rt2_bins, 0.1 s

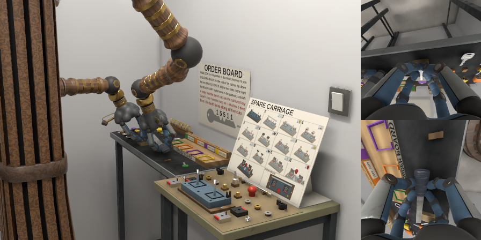R 485 195 33, 36 2 -93, -59 78 -21, 36, tips 0 -30 176, 26 8 176, 4 26 176, -24 -6 176. L 445 359 37, 44 -8 -90, -49 81 -32, 10, tips 0 9 178, 11 -2 179, -1 -20 180, -21 0 180. Base. Camera -355 -1538 598, 46 86 -23, 88 -47 0

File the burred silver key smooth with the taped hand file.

0 125 129 133 128 128 128 227 128 128 128 128 128 128 128 128 128 128 128 128 128 128 128 128 128 128 255 128 128 128 128 128 128 128 128 128 128 128 128 128 128 128
